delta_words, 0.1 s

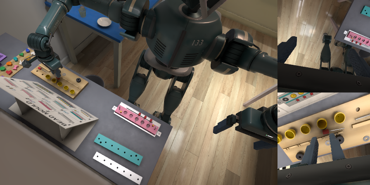R -334 703 478, 0 100 0, -81 0 59, 25. L 337 414 109, 1 100 0, -94 1 35, 110. Base. Camera 773, 11 86 49, 99 -13 0

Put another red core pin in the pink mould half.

R left 4 down 13 away 2 tipaway 0 L right 0 B500500500
